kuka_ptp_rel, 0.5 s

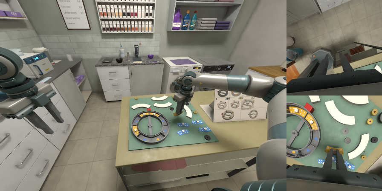R joints 99 65 -104 112 -89 83 32, 538 -391 927, 1 0 -100, 26 -96 0, 13. L joints 115 55 -96 124 -70 94 -41, 471 272 1090, 0 0 -100, 94 -34 0, 44. Torso joints 688. Base. Camera 139 -23 1428, 78 -21 -60, -26 -97 0

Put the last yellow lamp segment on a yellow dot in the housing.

R: PTP_REL {A1 -0.89, A2 -7.18, A3 1.05, A4 14.94, A5 -1.41, A6 -1.14, A7 25.65}
R: GRIP(10.1)
